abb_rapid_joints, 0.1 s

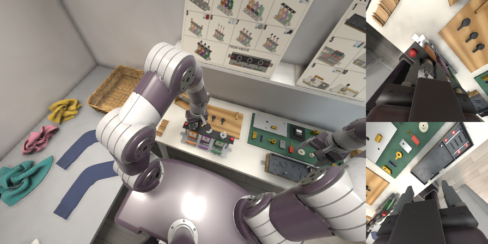R joints 33 25 10 109 1 37 -2, 376 -394 215, 0 1 -100, -53 -85 -1, 74. L joints -16 10 43 101 -2 25 54, 375 101 152, 1 1 -100, 59 -81 0, 39. Torso joints 759. Base. Camera 5 23 818, 47 19 -86, 36 -93 0
T_ROB_R: MoveAbsJ [33.3,25.0,9.6,108.8,0.7,36.5,-1.6], vmax, fine, tool0;
T_ROB_R: g_MoveTo 73.7;
T_ROB_L: MoveAbsJ [-16.0,10.3,42.9,101.4,-1.8,25.0,54.0], vmax, fine, tool0;
T_ROB_L: g_MoveTo 39.3;
Set_torso [758.6];
Set_base [0.0,0.0,0.0];

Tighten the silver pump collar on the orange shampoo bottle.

T_ROB_L: MoveAbsJ [-15.9,10.4,42.6,101.9,-1.3,24.4,22.8], vmax, fine, tool0;
T_ROB_L: g_MoveTo 0.3;
Set_base [0.1,0.2,0.0];
